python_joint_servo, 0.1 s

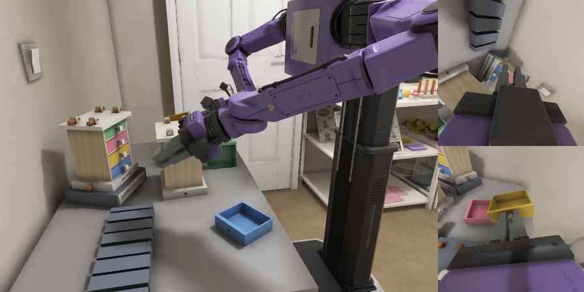R joints 65 54 60 129 -61 98 64, 452 -163 107, 95 3 -30, 14 -94 33, 14. L joints 86 83 67 120 -6 30 6, 563 319 171, 86 -18 -47, 50 20 84, 14. Torso joints 790. Base. Camera 520 936 428, -12 -92 -36, -99 14 -3
right.servo_j([1.136, 0.937, 1.048, 2.255, -1.072, 1.709, 1.111])
right.gripper.move(0.014)
left.servo_j([1.497, 1.447, 1.162, 2.087, -0.110, 0.517, 0.104])
left.gripper.move(0.014)
torso.move(0.790)
base.move(0.000, 0.000, 0.000)

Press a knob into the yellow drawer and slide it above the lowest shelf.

right.servo_j([0.946, 0.736, 1.107, 2.251, -1.485, 2.166, 0.893])
right.gripper.move(0.000)
left.servo_j([1.496, 1.447, 1.162, 2.088, -0.113, 0.517, 0.106])
